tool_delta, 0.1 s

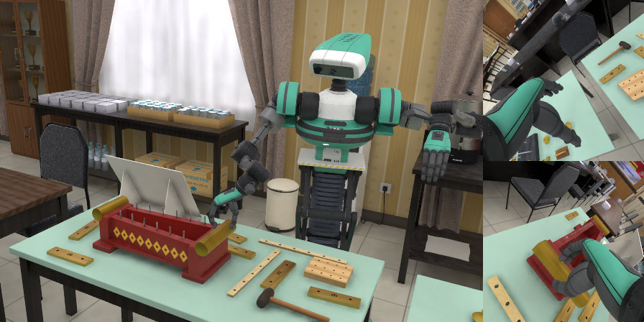R -38 668 1374, -3 100 -1, -100 -3 9, 41, tips 15 19 124, 24 75 125, 6 75 125, -10 40 66, -22 39 60. L 621 453 1369, 0 100 0, 43 -1 90, 96, tips 15 12 123, 21 -106 124, 4 -106 125, -13 -107 122, -28 -104 102. Base. Camera 867, 1 30 95, 100 -4 0

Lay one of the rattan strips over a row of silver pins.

R500454525501500515499t500500500i501500500m500499500r499500500l500500500 L500500500 B500500500
